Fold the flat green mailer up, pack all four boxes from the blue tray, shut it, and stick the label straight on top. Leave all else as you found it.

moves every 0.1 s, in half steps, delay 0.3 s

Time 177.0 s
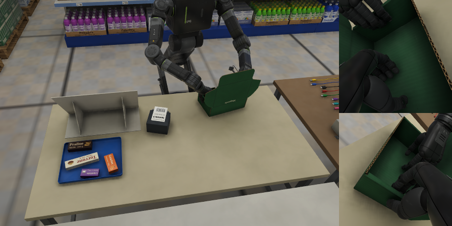C545 R562754524500600500592500540004t516535624i522554625m505555625r487554622l473554610e482698558 L600763535506600504580493559045t515483624i521422626m504424625r488422621l473420609e624707621

B537460540
Li500499500 B531466533
Rl502496498 B524474526
B515483517
hold
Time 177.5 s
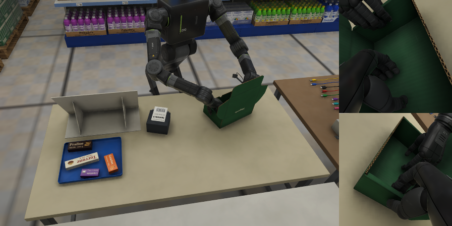C545 R571754501500600500584500554004t516536624i522554625m505555625r487554622l473554610e487698523 L607763518505600505570493571045t515483624i522423625m504424625r488422621l473420609e618707607

Rt502533485i498485494 Li499499500
hold
Li499500501
hold
Li500501501
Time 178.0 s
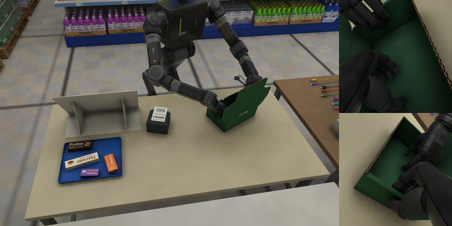C545 R574754497499600500583500556004t515536624i520554625m505555625r487554622l473554610e488698516 L609763516505600505568493573045t515483624i521422625m504424625r488422621l473420609e618707605

hold
Li501499500
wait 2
Li501499500
R500498500500500500500t500519493i500491496m500496498r501496498l501498499 L498498501500500500500t500505500i501493500m500495500r500495500l500496500
R500496500t500502500i500499500m500499500r500499500l500499500 L498496501t500510500i501487500m500490500r500491500l500491500
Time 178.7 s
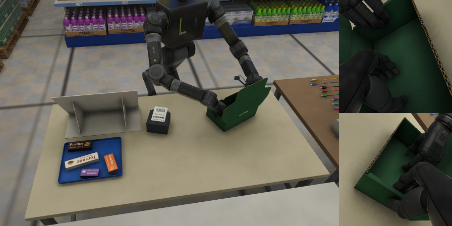C545 R574754497500600501583500556004t515536624i520555625m505555625r487555622l473554610e489698516 L609763515505600505568493573045t515483624i521423625m504424625r488422621l473420609e617707604

R500494503t500499500i500501500m500501500r500501500l500501500 L498484504i501486500
Rt500499500i500501500m500502500r500502500l500502500 L498460507
R498486504t500499499i500502499m500503499r500503500l500502500 L495440510i499500500
R495472504t500498500i500502500m500503500r500503500l500504500 L495432510i499504500
R491446505t500493499i500509499m500507500r500509500l500511500 L494426518
R487418506500502500500t500489500i500513500m500512501r500512499l500515500 L489410530
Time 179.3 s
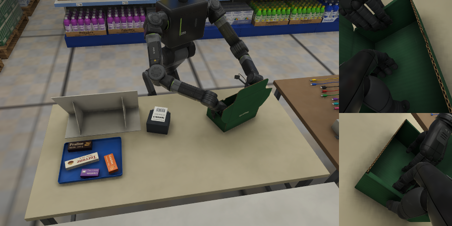C545 R574754497499600501582500557009t515533625i520557626m505557625r487556622l473555609e488697516 L608758515505600505568493573066t515492624i522409625m504414625r488414621l473411609e620706606

R470408508500506500500t500486500i501517500m500516500r500515500l500517500 L499414551500506500500i500501500
R439420515500514500500t500484500i501517500m500517500r500516500l501515500 L524442574500516503500
R413438522500520500500t500484500i501516500m499517500r501514501l500518500 L548474590501524504500
R405448524500522500500t500489500r500513500e383474505 L561492596501528504500
R402450523501522502500t500495500 L568498598500530503500
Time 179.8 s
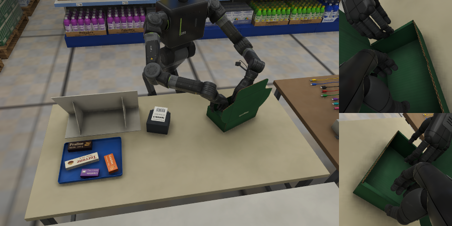C545 R569736498500600500584500554037t515520624i520573625m505573625r487572622l473573610e477692513 L608738524506600504570493571065t515493624i521413625m504414625r488414621l473411609e628703614

R403450522501522502500r500504499 L566500596500530503500
R400450522500524500500 L568500598500530503500
R402452523502522499500l500501500 L568500598501528504500
R420460521503518500500 L566500596501528504500
R457478511501510502500 L566500596500530503500
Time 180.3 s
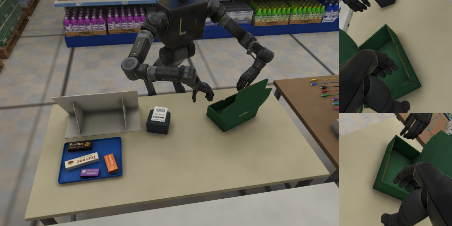C545 R544723503500600500593500536064t515507624i521586625m504586625r487587622l472589609e447683517 L623736548504600502586495551065t515493624i521414625m504414625r488414621l473411609e638702633

L566502596500530503500e521476564
L568502595500528503500e519472560
Rl500499500 L568500595501528504500
L565500594501528504500
L551498578500522503500
